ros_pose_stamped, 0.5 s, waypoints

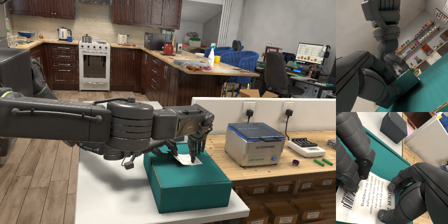R 645 18 882, 9 -3 -100, 33 94 0, 37, tips 12 15 104, 18 64 105, 3 65 105, -11 65 102, -23 66 92. L 571 13 896, 81 -2 -59, -59 2 -81, 0, tips 13 -35 103, 18 -46 105, 4 -45 104, -10 -41 101, -23 -42 92. Base. Camera 310 -720 1302, 28 91 -31, 96 -27 9
right_pose: {position: {x: 0.6450, y: 0.0183, z: 0.8824}, orientation: {x: 0.168, y: 0.985, z: -0.009, w: 0.047}}
right_gripper: {position: 0.0371}
right_thumb: {thumb_x: 0.0123, thumb_y: 0.0145, thumb_z: 0.1041}
right_index: {index_x: 0.0176, index_y: 0.0637, index_z: 0.1051}
right_middle: {middle_x: 0.0032, middle_y: 0.0648, middle_z: 0.1047}
right_ring: {ring_x: -0.0107, ring_y: 0.0647, ring_z: 0.1021}
right_little: {little_x: -0.0231, little_y: 0.0663, little_z: 0.0919}
left_pose: {position: {x: 0.5715, y: 0.0130, z: 0.8956}, orientation: {x: -0.622, y: 0.638, z: -0.325, w: 0.317}}
left_gripper: {position: 0.0000}
left_thumb: {thumb_x: 0.0127, thumb_y: -0.0346, thumb_z: 0.1034}
left_index: {index_x: 0.0175, index_y: -0.0455, index_z: 0.1051}
left_middle: {middle_x: 0.0038, middle_y: -0.0452, middle_z: 0.1044}
left_ring: {ring_x: -0.0096, ring_y: -0.0407, ring_z: 0.1011}
left_little: {little_x: -0.0232, little_y: -0.0416, little_z: 0.0919}
base: {forward: 0.0000, left: 0.0000, turn_left: 0.000}

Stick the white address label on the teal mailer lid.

right_pose: {position: {x: 0.6455, y: 0.0182, z: 0.8805}, orientation: {x: 0.168, y: 0.985, z: -0.011, w: 0.047}}
right_gripper: {position: 0.0392}
right_thumb: {thumb_x: 0.0122, thumb_y: 0.0144, thumb_z: 0.1041}
right_index: {index_x: 0.0176, index_y: 0.0675, index_z: 0.1055}
right_middle: {middle_x: 0.0033, middle_y: 0.0649, middle_z: 0.1047}
right_ring: {ring_x: -0.0106, ring_y: 0.0641, ring_z: 0.1022}
right_little: {little_x: -0.0231, little_y: 0.0665, little_z: 0.0919}
left_pose: {position: {x: 0.5650, y: 0.0125, z: 0.9005}, orientation: {x: -0.622, y: 0.639, z: -0.324, w: 0.317}}
left_gripper: {position: 0.0131}
left_thumb: {thumb_x: 0.0126, thumb_y: -0.0231, thumb_z: 0.1034}
left_index: {index_x: 0.0176, index_y: -0.0550, index_z: 0.1052}
left_middle: {middle_x: 0.0037, middle_y: -0.0543, middle_z: 0.1045}
left_ring: {ring_x: -0.0096, ring_y: -0.0517, ring_z: 0.1011}
left_little: {little_x: -0.0231, little_y: -0.0539, little_z: 0.0919}
base: {forward: 0.0001, left: 0.0001, turn_left: 0.000}
